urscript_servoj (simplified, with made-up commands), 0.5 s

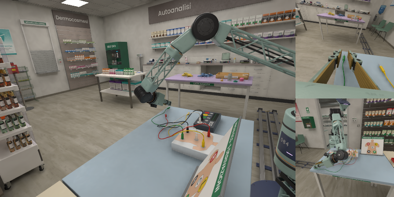R joints 7 60 81 -54 83 -35, 776 -370 56, -48 -74 -46, -84 54 0, 28. Torso joints 89. Camera 849 730 451, 7 -95 -30, -100 -5 -6
servoj([0.1296, 1.0400, 1.4134, -0.9367, 1.4567, -0.6125])
rq_move(215)
set_torso([0.089])

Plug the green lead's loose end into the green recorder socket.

servoj([0.1310, 1.0658, 1.4272, -0.9516, 1.4199, -0.5883])
